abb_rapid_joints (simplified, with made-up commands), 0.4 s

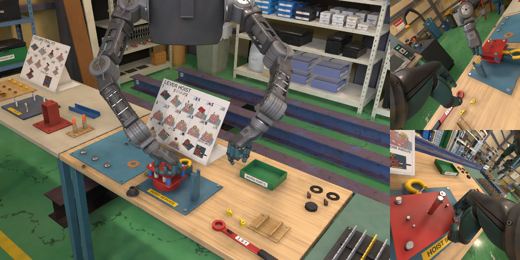R joints 47 21 -67 55 90 -52 -69, 567 -83 83, 1 0 -100, 12 99 0, 12, tips 17 27 106, 17 66 108, 7 43 73, -10 40 66. L joints 63 25 -68 48 98 -60 -62, 667 165 215, -1 0 -100, -32 95 1, 17, tips 15 -25 125, 15 -70 125, 6 -43 74, -10 -40 66. Torso joints 604. Base. Camera 1833 -68 947, -88 6 -46, 6 100 2
T_ROB_R: MoveAbsJ [46.9,21.3,-67.1,55.3,90.3,-52.2,-69.2], v10, fine, tool0;
T_ROB_R: g_MoveTo 12.2;
T_ROB_R: Set_thumb [17.4,27.5,106.3];
T_ROB_R: Set_index [17.4,66.4,107.8];
T_ROB_R: Set_middle [6.6,43.1,73.5];
T_ROB_R: Set_ring [-9.7,39.9,65.9];
T_ROB_L: MoveAbsJ [62.6,25.3,-68.2,48.2,98.2,-60.0,-62.5], v10, fine, tool0;
T_ROB_L: g_MoveTo 16.7;
T_ROB_L: Set_thumb [15.2,-24.8,124.5];
T_ROB_L: Set_index [15.4,-69.5,125.4];
T_ROB_L: Set_middle [6.0,-43.3,74.3];
T_ROB_L: Set_ring [-10.0,-39.9,65.8];
Set_torso [604.5];
Set_base [0.0,0.0,0.0];

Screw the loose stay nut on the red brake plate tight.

T_ROB_R: MoveAbsJ [50.9,13.2,-65.8,39.8,95.1,-65.8,-93.2], v200, fine, tool0;
T_ROB_R: g_MoveTo 4.9;
T_ROB_R: Set_thumb [17.4,32.5,106.3];
T_ROB_R: Set_index [18.4,60.2,107.8];
T_ROB_R: Set_middle [6.6,43.1,73.6];
T_ROB_R: Set_ring [-9.8,39.9,66.0];
T_ROB_L: Set_thumb [15.1,-25.0,124.5];
T_ROB_L: Set_index [15.1,-68.9,125.4];
T_ROB_L: Set_middle [5.9,-43.5,73.9];
T_ROB_L: Set_ring [-10.0,-40.0,65.7];
